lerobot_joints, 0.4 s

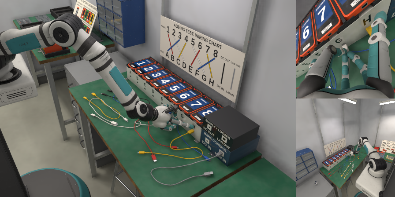R joints 42 64 84 109 36 38, 693 -386 52, 81 2 -59, -59 -1 -81, 5, tips 0 -8 144, 99 -32 141, 7 9 145, -8 8 146, -94 -30 143. Torso joints 737. Base. Camera 83 -1174 861, 42 71 -57, 86 -51 -1
{"j1.pos": 42.2, "j2.pos": 64.1, "j3.pos": 84.2, "j4.pos": 109.1, "j5.pos": 35.9, "j6.pos": 38.0, "grip.pos": 3, "thumb_x.pos": 0.0, "thumb_y.pos": -7.8, "thumb_z.pos": 143.5, "index_x.pos": 99.0, "index_y.pos": -32.1, "index_z.pos": 140.6, "middle_x.pos": 7.4, "middle_y.pos": 9.3, "middle_z.pos": 145.3, "ring_x.pos": -7.8, "ring_y.pos": 8.2, "ring_z.pos": 145.6, "little_x.pos": -93.8, "little_y.pos": -30.4, "little_z.pos": 142.7, "t1.pos": 737.3, "forward.pos": 0.0, "left.pos": 0.0, "turn_left.pos": 0.0}

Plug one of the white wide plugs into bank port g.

{"j1.pos": 43.4, "j2.pos": 69.7, "j3.pos": 82.4, "j4.pos": 121.2, "j5.pos": 48.9, "j6.pos": 26.3, "grip.pos": 0, "thumb_x.pos": 0.0, "thumb_y.pos": -8.1, "thumb_z.pos": 143.7, "index_x.pos": 103.6, "index_y.pos": -33.2, "index_z.pos": 136.8, "middle_x.pos": 5.4, "middle_y.pos": 7.3, "middle_z.pos": 144.1, "ring_x.pos": -4.7, "ring_y.pos": 6.2, "ring_z.pos": 144.0, "little_x.pos": -97.3, "little_y.pos": -31.5, "little_z.pos": 140.8, "t1.pos": 737.3, "forward.pos": 0.0, "left.pos": -0.1, "turn_left.pos": 0.0}
